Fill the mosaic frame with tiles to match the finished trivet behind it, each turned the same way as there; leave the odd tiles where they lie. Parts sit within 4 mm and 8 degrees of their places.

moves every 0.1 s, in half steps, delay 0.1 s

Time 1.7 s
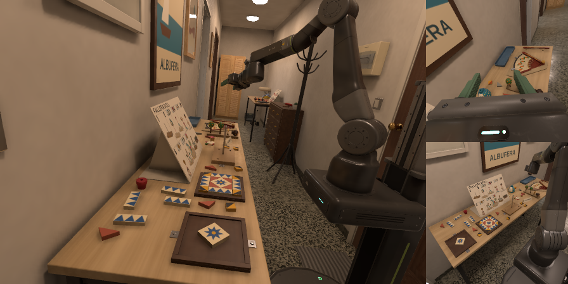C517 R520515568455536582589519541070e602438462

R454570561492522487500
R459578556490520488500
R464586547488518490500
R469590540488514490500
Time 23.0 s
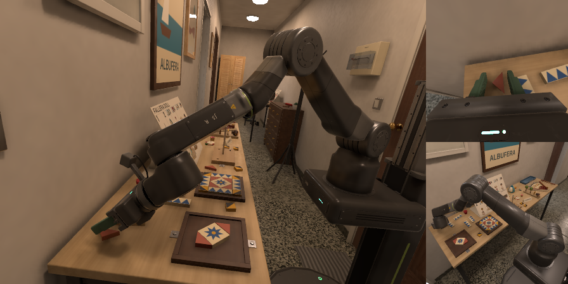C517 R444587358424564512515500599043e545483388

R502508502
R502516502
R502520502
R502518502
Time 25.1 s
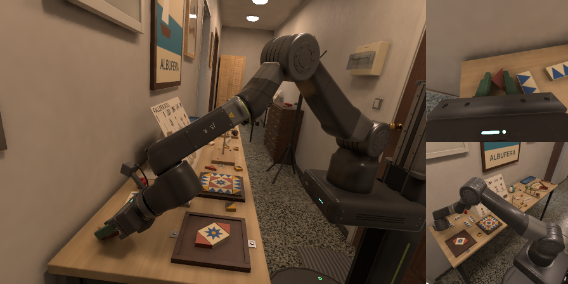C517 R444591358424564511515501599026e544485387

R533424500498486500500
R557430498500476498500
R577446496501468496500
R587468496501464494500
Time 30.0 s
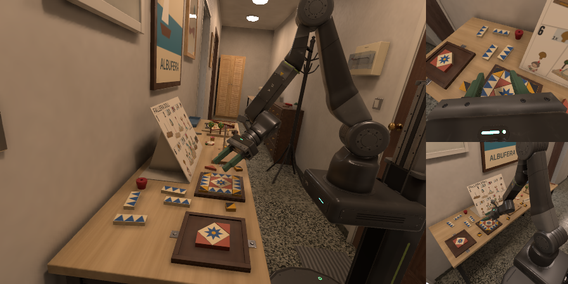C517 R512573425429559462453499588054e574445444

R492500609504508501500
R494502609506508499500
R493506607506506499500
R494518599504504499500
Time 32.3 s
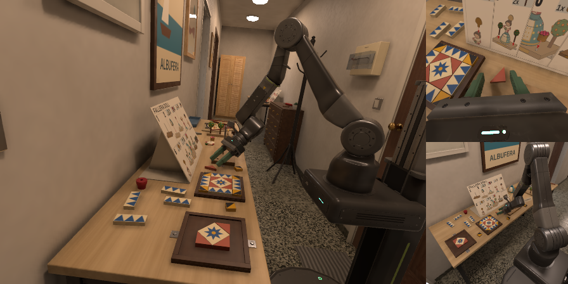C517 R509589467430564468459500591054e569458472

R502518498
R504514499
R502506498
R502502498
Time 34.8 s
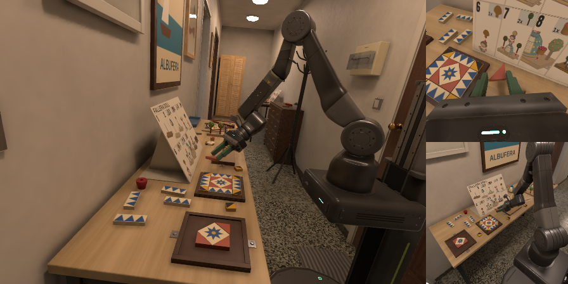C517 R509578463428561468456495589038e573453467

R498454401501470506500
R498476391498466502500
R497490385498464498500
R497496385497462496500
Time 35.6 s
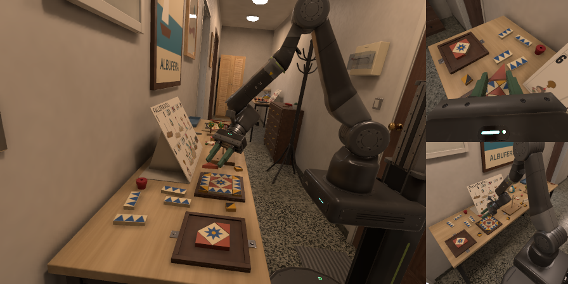C517 R506570414455561435415495553038e570448441

R500498390500464502500
R500498390500464502500
R500504390502464500500
R499512394502464500500
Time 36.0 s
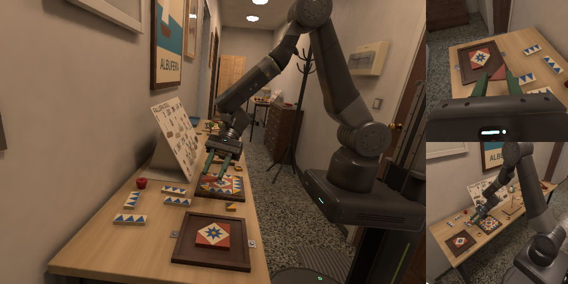C517 R506570390475562425404494528038e565450428

R499528405502468498500
R498542421501474496500
R499552447501484494500
R501554471502492491500
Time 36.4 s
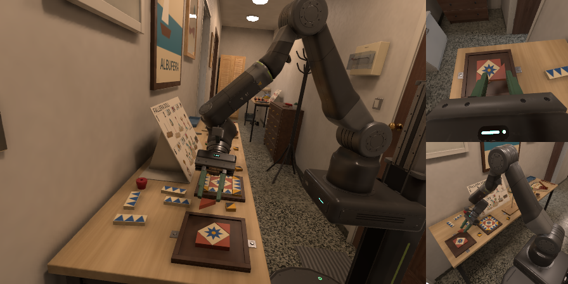C517 R505577373491563423400496509038e558457420

R502546489
R502532498
R500516502500500500500
hold
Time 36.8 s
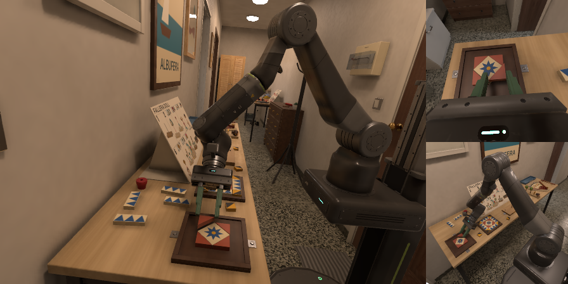C517 R504587371494564423400500507038e551464416

hold
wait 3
R503498504
hold
hold
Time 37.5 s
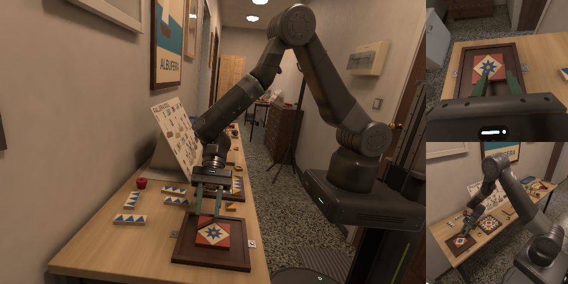C517 R504587371495564423400500507038e550465416

hold
R502504502
R502506502
R502508502
R504508501
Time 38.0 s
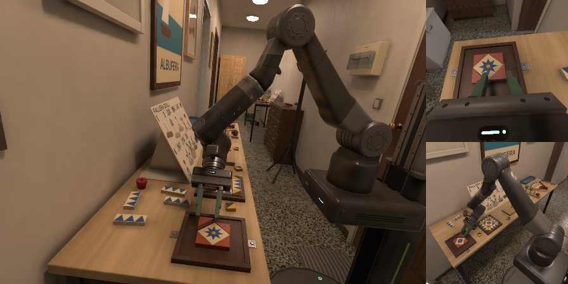C517 R505588371495564423400500507038e550465416

R504506499
R502502500500502500510
hold
R502500502500500500500
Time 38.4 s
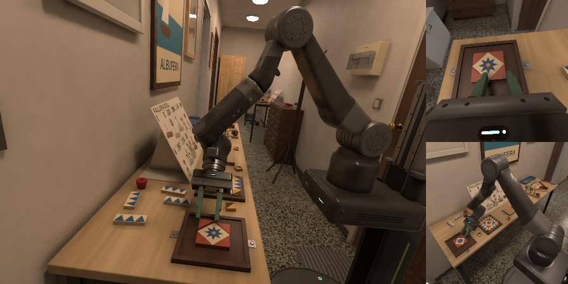C517 R505589371494564423400500507038e549466416

hold
hold
hold
hold
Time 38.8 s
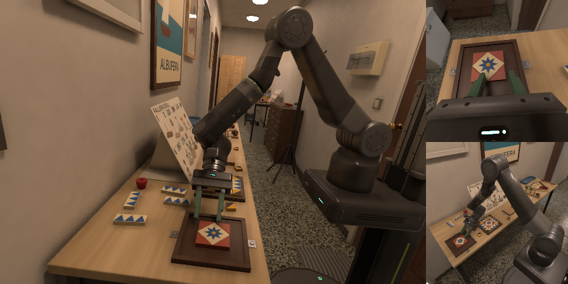C517 R505589371494564423400500507048e549466416

hold
R500482502500500502500
R497466507501500504540
R482456524501500504540
R461460544505500503540
R442472561509502502540
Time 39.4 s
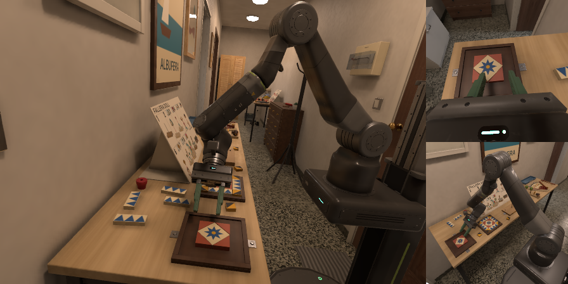C517 R503584373493564424400498507048e552462418

R435488569510502500540
R436500571512500500524
R441510566512500498500
R452520551510502498500
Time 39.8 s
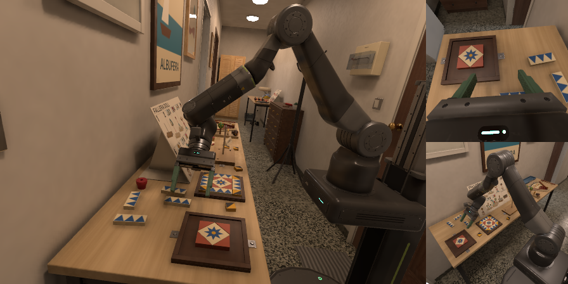C517 R490580388492570429400497508088e550464424

R466528539508502497500
R483528519506500497500
R495526507504500497500
R500516502
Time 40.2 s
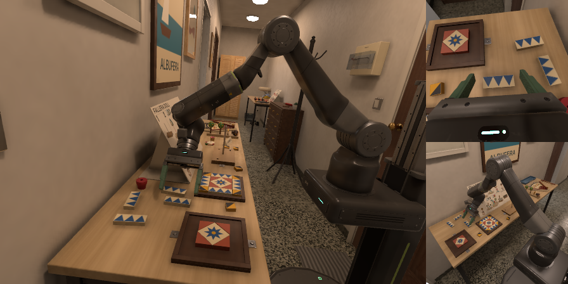C517 R482586397494574433400499508095e545470427

hold
hold
hold
R502508500
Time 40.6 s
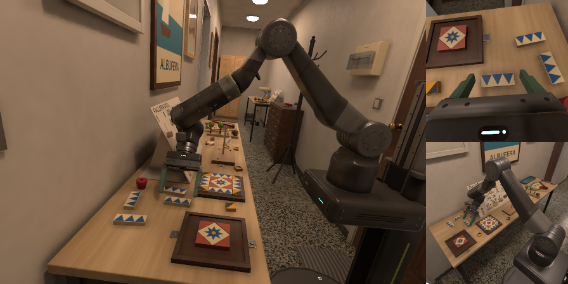C517 R482588397495574433400500508095e544471427

R502516500
R502520500
R502518500
R502514500
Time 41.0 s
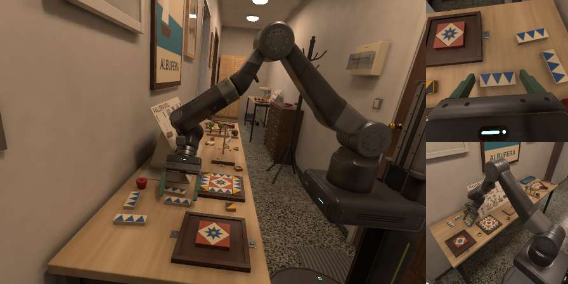C517 R482592397495574433400500508095e543473427

R502508500
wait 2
R502498500500500500460
R500498500500500500460
R500498500500500500460
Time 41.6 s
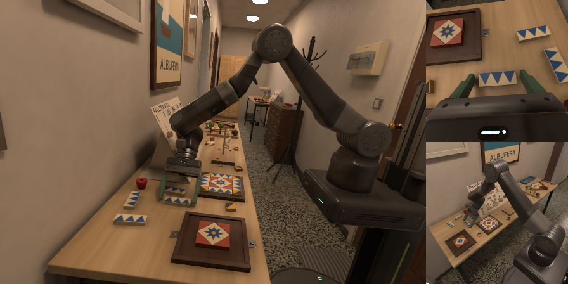C517 R482593397495574433400500508095e541474427

hold
hold
R502500502500500500460
R502500502500500500490
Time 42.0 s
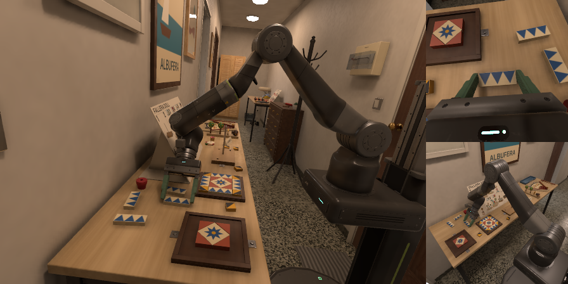C517 R482593397495574433400500508079e541474427

R502498500500500500490
R502498500500500500490
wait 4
R502482500
R504464499498500502500
R508444490499500506500
R514432479499500508500
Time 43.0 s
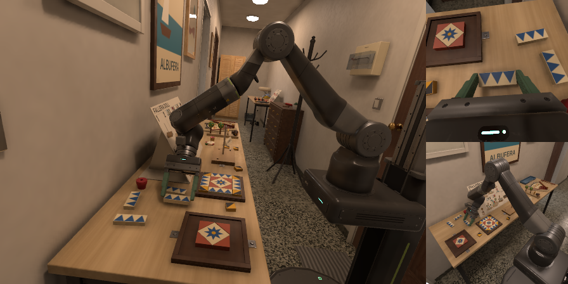C517 R482590397494574433400499508079e543472427

R527432456499500506500
R539444434499500504500
R546464418
R549482414498500500500
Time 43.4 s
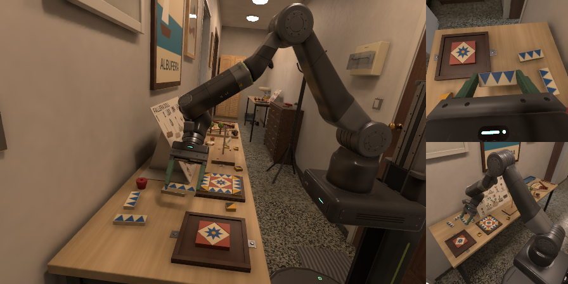C517 R487577388490573433401495509079e553461422

R551494411
R551496411498498498500
R551500411
R549506414500498498500
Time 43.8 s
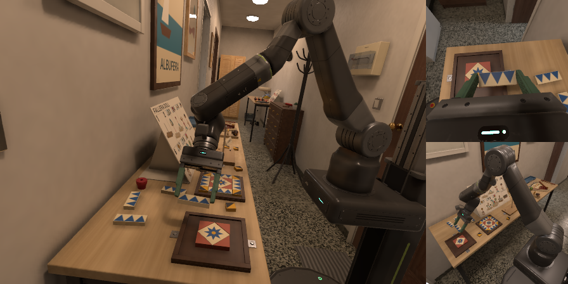C517 R497574368491573432400495508079e559456412

R547518422
R540528432501498496500
R530538452501498494500
R517544472501498494500
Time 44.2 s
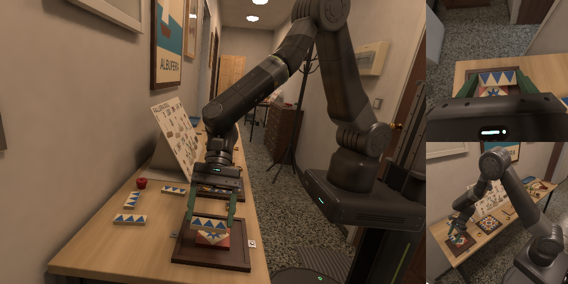C517 R506578350493573433400497507079e562457402

R508538490501500496500
R504528499
R502514502
hold
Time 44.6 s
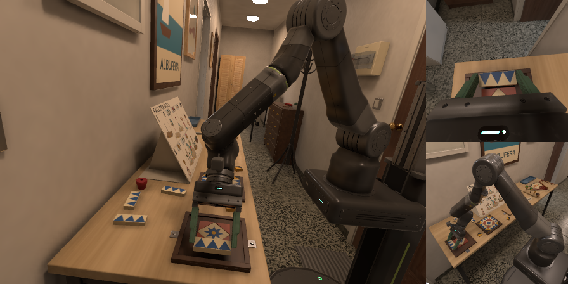C517 R508587346496574433400500507079e558462397

hold
hold
R502500502
R503506504
R501508504
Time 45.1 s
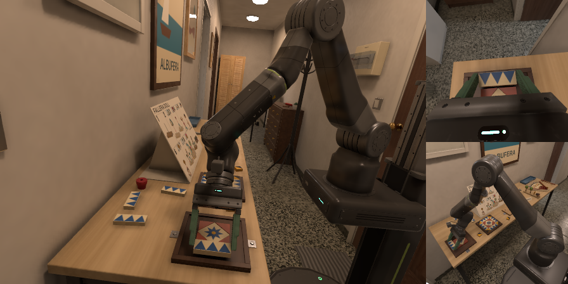C517 R508588346496574433400500506079e557463397

R501508504
R503508504
R503508504
R502506502
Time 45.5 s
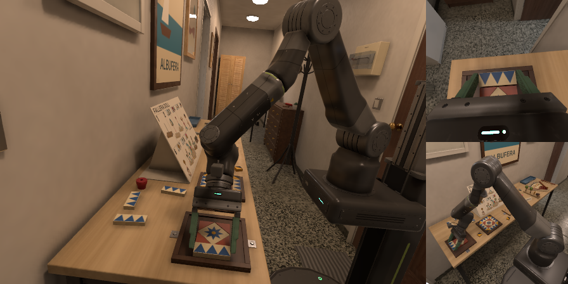C517 R508590347496574433400500507079e556464397

R500504502500500500510
hold
R502498502
hold
